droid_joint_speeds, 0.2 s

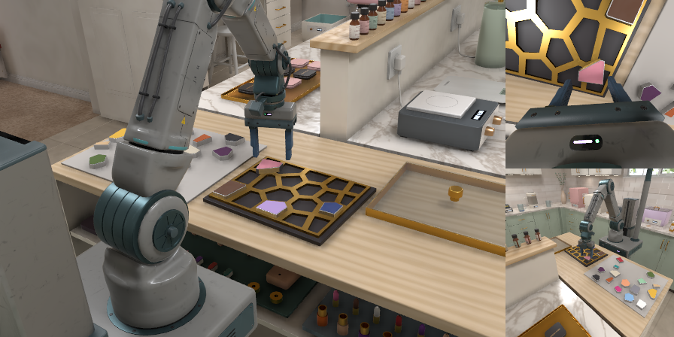R joints 2 26 13 108 -8 47 -4, 530 72 58, 0 0 -100, -33 94 0, 68. Torso joints 478. Camera -382 -544 609, 71 53 -47, 57 -82 -5

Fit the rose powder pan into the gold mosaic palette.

[-0.07, 0.00, -0.05, 0.00, 0.03, -0.01, 0.26, 0.39, 0.000]
